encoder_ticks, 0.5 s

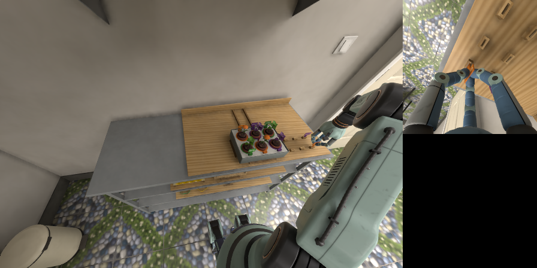R joints 53 45 74 9 55 -57, 352 -487 63, 1 0 -100, 100 0 1, 0, tips 0 -9 146, 6 4 146, -6 4 146. Torso joints 247. Base. Camera 48 198 668, 60 -10 -79, -16 -99 0
2647,2557,2893,2151,2678,1395,0,0,-9,146,6,4,146,-6,4,146,247,0,0,2048

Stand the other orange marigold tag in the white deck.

2651,2536,2886,2149,2707,1397,0,0,3,141,-7,-5,138,6,-4,138,247,0,0,2048
